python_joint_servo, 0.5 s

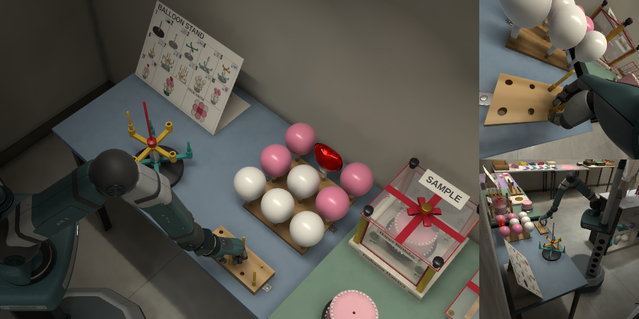R joints -10 45 118 -18 0, 558 106 53, -4 -1 -100, 98 18 -4, 15, tips 16 32 124, 21 62 125, 4 61 125. Torso joints 637. Base. Camera 574 -633 1597, 1 58 -82, 100 -1 1
arm.servo_j([-0.180, 0.787, 2.066, -0.320, -0.001])
arm.gripper.move(0.015)
arm.move_thumb(0.016, 0.032, 0.124)
arm.move_index(0.021, 0.062, 0.125)
arm.move_middle(0.004, 0.061, 0.125)
torso.move(0.637)
base.move(0.000, 0.000, 0.000)

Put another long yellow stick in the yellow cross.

arm.gripper.move(0.002)
arm.move_thumb(0.015, 0.037, 0.124)
arm.move_index(0.021, 0.055, 0.125)
arm.move_middle(0.004, 0.052, 0.125)
